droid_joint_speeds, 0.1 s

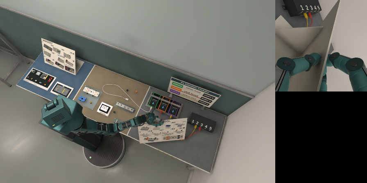R joints -34 22 100 18 -75 64, 587 319 266, 88 17 -45, 40 -78 48, 0, tips 0 -10 152, 6 3 149, -5 3 151. Torso joints 825. Base. Camera 605 -118 1848, -19 36 -91, 92 39 -3

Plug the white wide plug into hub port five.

[0.15, 0.10, -0.09, 0.08, -0.07, -0.07, 0.74, 0.000, 0.000, 0.000, 0.000, 0.000, 0.000, 0.000, 0.000, 0.000, 0.000, 0.000, 0.000, 0.00]
